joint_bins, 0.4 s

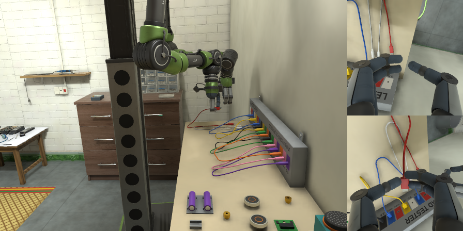R joints -44 -20 109 -10 -103 -26, 281 -30 904, 19 35 -92, 30 87 39, 9, tips 0 -16 127, 12 8 130, -12 13 130. L joints -32 -8 97 -32 -106 -64, 363 101 895, 0 -8 -100, 2 100 -8, 11, tips 0 15 129, 12 -13 130, -12 -14 130. Torso joints 801. Base. Camera 52 -1228 1225, 3 96 -27, 100 -4 -5

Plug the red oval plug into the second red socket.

130 119 133 135 126 150 0 128 128 128 128 128 128 128 128 128 110 149 88 131 124 160 22 128 128 128 128 128 128 128 128 128 128 128 128 128
